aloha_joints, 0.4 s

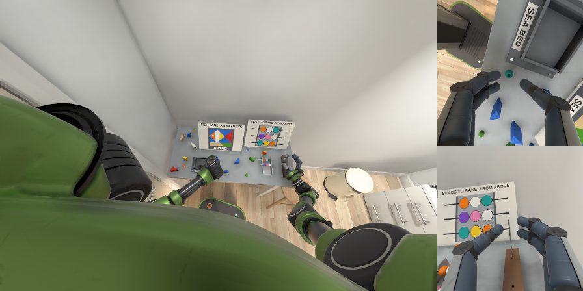R joints 36 13 35 90 -92 -43, 557 -302 101, 97 25 1, 25 -97 -1, 22, tips 0 -20 145, 12 19 146, -12 19 146. L joints -30 -22 104 -38 -65 -109, 339 141 46, 0 0 -100, 87 49 0, 32, tips 0 25 146, 12 -24 147, -12 -24 147. Torso joints 813. Base. Camera 92 19 957, 41 14 -90, 32 -95 0
[-0.531, -0.387, 1.821, -0.664, -1.136, -1.898, 0.25, 0.000, 0.025, 0.146, 0.012, -0.024, 0.147, -0.012, -0.024, 0.147, 0.636, 0.222, 0.603, 1.573, -1.599, -0.745, 0.18, 0.000, -0.020, 0.145, 0.012, 0.019, 0.146, -0.012, 0.019, 0.146, 0.813, 0.000, 0.000, 0.000]

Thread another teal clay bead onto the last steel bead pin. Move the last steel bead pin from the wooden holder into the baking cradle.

[-0.531, -0.386, 1.821, -0.663, -1.136, -1.898, 0.25, 0.000, 0.025, 0.146, 0.012, -0.024, 0.147, -0.012, -0.024, 0.147, 0.629, 0.227, 0.596, 1.576, -1.593, -0.745, 0.18, 0.000, -0.021, 0.145, 0.012, 0.020, 0.146, -0.012, 0.020, 0.146, 0.813, 0.000, 0.000, 0.000]
